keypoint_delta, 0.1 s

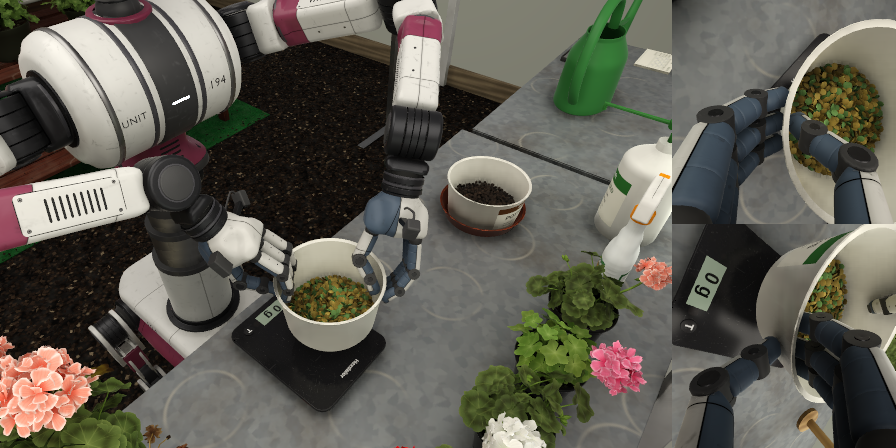R -94 573 482, 55 84 -1, 84 -55 -2, 0, tips 0 -10 144, 23 11 147, 0 7 146, -23 10 147. L 65 575 481, -17 87 -46, -98 -17 4, 0, tips 0 11 145, 23 -4 146, 0 -5 146, -23 -5 145. Camera 1617, -1 68 73, 100 1 0

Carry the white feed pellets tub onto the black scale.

R481518483498500498498500498t500507497i500495498m500496498r500494498 L480518480500500500500500500t500491496i500504498m500506497r500502499
